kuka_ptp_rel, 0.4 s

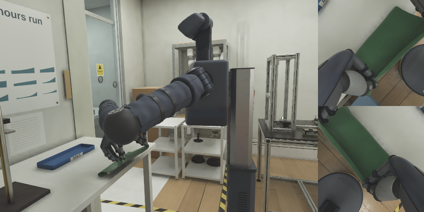R joints 60 20 -76 118 60 -97 85, 342 27 88, -52 8 -85, 85 16 -51, 0, tips 14 46 122, 24 44 124, 3 48 126, -13 47 122, -28 49 109. L joints 59 59 -70 121 77 -82 37, 382 204 86, -52 8 -85, -77 39 51, 0, tips 13 -39 125, 17 -50 125, 3 -47 126, -12 -47 121, -28 -49 109. Torso joints 786. Base. Camera 1 976 421, 26 -95 -14, -97 -26 -4

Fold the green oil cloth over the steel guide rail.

R: PTP_REL {A1 -1.15, A2 0.18, A3 -0.99, A4 -0.55, A5 -1.58, A6 1.15, A7 -0.45}
L: PTP_REL {A1 -1.11, A2 -0.20, A3 -0.60, A4 -0.60, A5 -1.26, A6 1.14, A7 -0.33}
